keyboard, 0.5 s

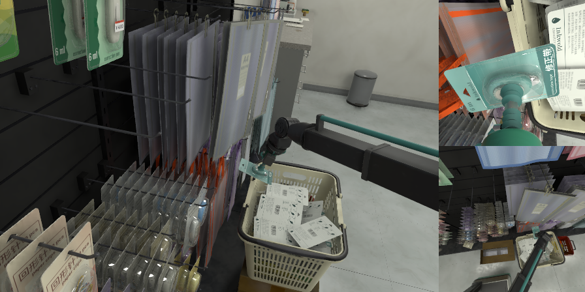R 193 671 957, -31 94 12, 92 33 -22, 0. Camera 1489, 4 52 85, 100 -7 0

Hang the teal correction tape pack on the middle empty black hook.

> d36 r80 s74 i7 e1 j14
